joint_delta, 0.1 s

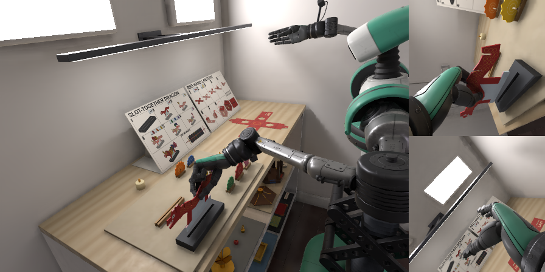R joints 27 112 24 135 -116 58 -23, 469 -229 492, 82 56 -14, 56 -83 -2, 96, tips 15 -12 123, 21 106 124, 4 106 125, -13 107 122, -28 104 102. L joints 45 93 -43 124 30 -68 29, 489 481 122, 11 69 -71, -99 9 -7, 0, tips 15 -38 124, 24 -52 125, 7 -51 125, -10 -43 56, -22 -42 51. Torso joints 226. Base. Camera 155 942 580, 49 -76 -43, -86 -50 -10

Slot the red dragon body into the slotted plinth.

L488493492503479497469500t501490497i499503499m499506497r500500500l501501500
